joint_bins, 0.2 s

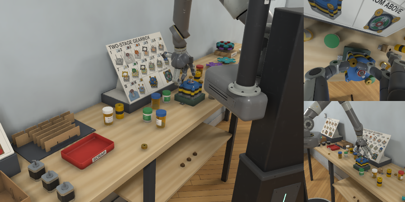R joints -38 42 -29 117 16 23 38, 564 59 111, 16 -17 -97, 65 -72 23, 17, tips 0 -24 158, 30 100 174, 0 16 161, -30 96 176. Torso joints 893. Base. Camera -663 644 647, 85 -29 -44, -32 -95 1

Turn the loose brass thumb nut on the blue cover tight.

103 148 97 111 140 170 185 4 128 128 128 128 125 129 128 128 128 128 128 128 128 128 128 128
